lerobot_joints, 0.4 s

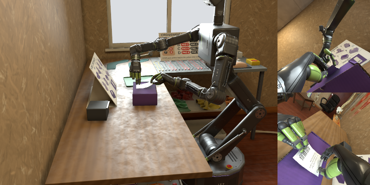R joints 72 13 -72 64 92 -65 -42, 552 33 873, 1 0 -100, 10 100 0, 25, tips 15 27 124, 24 67 125, 6 67 125, -10 40 66, -22 39 60. L joints 18 28 -71 112 103 67 -86, 458 44 870, 90 -7 -43, -42 4 -91, 0, tips 15 -41 123, 23 -52 125, 6 -52 125, -10 -43 56, -22 -42 51. Torso joints 388. Base. Camera 700 1738 1447, -8 -93 -36, -100 10 -2
{"right_j1.pos": 72.1, "right_j2.pos": 13.4, "right_j3.pos": -72.0, "right_j4.pos": 63.8, "right_j5.pos": 91.7, "right_j6.pos": -65.0, "right_j7.pos": -42.1, "right_grip.pos": 26, "right_thumb_x.pos": 15.2, "right_thumb_y.pos": 27.2, "right_thumb_z.pos": 124.4, "right_index_x.pos": 23.6, "right_index_y.pos": 66.7, "right_index_z.pos": 125.2, "right_middle_x.pos": 6.4, "right_middle_y.pos": 66.9, "right_middle_z.pos": 125.3, "right_ring_x.pos": -9.9, "right_ring_y.pos": 40.1, "right_ring_z.pos": 66.3, "right_little_x.pos": -21.6, "right_little_y.pos": 39.4, "right_little_z.pos": 60.0, "left_j1.pos": 18.2, "left_j2.pos": 28.3, "left_j3.pos": -70.9, "left_j4.pos": 111.8, "left_j5.pos": 103.5, "left_j6.pos": 66.9, "left_j7.pos": -85.9, "left_grip.pos": 0, "left_thumb_x.pos": 15.0, "left_thumb_y.pos": -40.9, "left_thumb_z.pos": 123.4, "left_index_x.pos": 23.0, "left_index_y.pos": -52.3, "left_index_z.pos": 124.7, "left_middle_x.pos": 6.1, "left_middle_y.pos": -51.6, "left_middle_z.pos": 124.6, "left_ring_x.pos": -10.1, "left_ring_y.pos": -43.4, "left_ring_z.pos": 55.7, "left_little_x.pos": -21.8, "left_little_y.pos": -41.6, "left_little_z.pos": 51.2, "t1.pos": 388.0, "forward.pos": 0.0, "left.pos": 0.0, "turn_left.pos": 0.0}

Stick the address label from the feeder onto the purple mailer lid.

{"right_j1.pos": 70.4, "right_j2.pos": 13.2, "right_j3.pos": -72.1, "right_j4.pos": 63.1, "right_j5.pos": 91.1, "right_j6.pos": -63.7, "right_j7.pos": -43.3, "right_grip.pos": 26, "right_thumb_x.pos": 15.3, "right_thumb_y.pos": 27.1, "right_thumb_z.pos": 124.8, "right_index_x.pos": 23.6, "right_index_y.pos": 66.8, "right_index_z.pos": 125.3, "right_middle_x.pos": 6.0, "right_middle_y.pos": 66.9, "right_middle_z.pos": 125.3, "right_ring_x.pos": -9.9, "right_ring_y.pos": 40.1, "right_ring_z.pos": 66.8, "right_little_x.pos": -21.5, "right_little_y.pos": 39.4, "right_little_z.pos": 60.1, "left_j1.pos": 18.2, "left_j2.pos": 28.4, "left_j3.pos": -70.9, "left_j4.pos": 111.9, "left_j5.pos": 103.6, "left_j6.pos": 66.8, "left_j7.pos": -86.1, "left_grip.pos": 0, "left_thumb_x.pos": 16.2, "left_thumb_y.pos": -51.2, "left_thumb_z.pos": 119.7, "left_index_x.pos": 22.3, "left_index_y.pos": -46.7, "left_index_z.pos": 123.0, "left_middle_x.pos": 6.1, "left_middle_y.pos": -45.7, "left_middle_z.pos": 122.2, "left_ring_x.pos": -10.2, "left_ring_y.pos": -43.7, "left_ring_z.pos": 55.5, "left_little_x.pos": -21.1, "left_little_y.pos": -40.8, "left_little_z.pos": 52.1, "t1.pos": 388.0, "forward.pos": -0.1, "left.pos": 0.1, "turn_left.pos": 0.0}
